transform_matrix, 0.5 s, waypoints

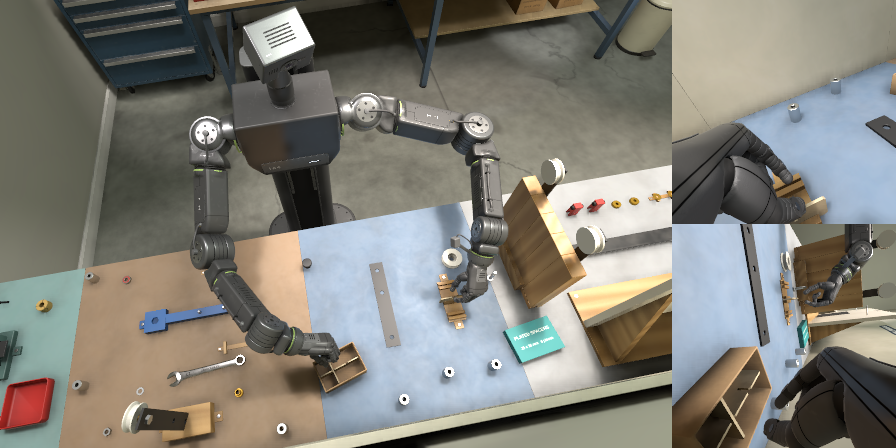R 664 6 93, 56 22 -80, -27 96 8, 5, tips 13 27 104, 13 52 105, 5 36 62, -8 34 55, -18 32 50. L 551 370 75, 1 -43 -90, -100 -2 -1, 7, tips 12 -25 105, 13 -53 105, 5 -37 62, -8 -34 55, -18 -33 50. Base. Camera 827 42 1098, -48 4 -88, 17 98 -5
right matrix: -0.782 -0.269 0.562 0.664 -0.171 0.960 0.221 0.006 -0.599 0.077 -0.797 0.093; gripper: 0.005; thumb: 0.013 0.027 0.104; index: 0.013 0.052 0.105; middle: 0.005 0.036 0.062; ring: -0.008 0.034 0.055; little: -0.018 0.032 0.050
left matrix: 0.016 -1.000 0.014 0.551 -0.905 -0.020 -0.425 0.370 0.426 -0.006 -0.905 0.075; gripper: 0.007; thumb: 0.012 -0.025 0.105; index: 0.013 -0.053 0.105; middle: 0.005 -0.037 0.062; ring: -0.008 -0.034 0.055; little: -0.018 -0.033 0.050
base: 0.000 0.000 0.000

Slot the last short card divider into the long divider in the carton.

right matrix: -0.781 -0.271 0.563 0.664 -0.172 0.960 0.223 0.006 -0.600 0.077 -0.796 0.093; thumb: 0.012 0.027 0.104; middle: 0.005 0.036 0.061; little: -0.017 0.032 0.049
left matrix: 0.005 -1.000 0.008 0.549 -0.906 -0.008 -0.422 0.361 0.422 -0.005 -0.906 0.035; index: 0.013 -0.052 0.105; middle: 0.005 -0.036 0.061; ring: -0.009 -0.034 0.055
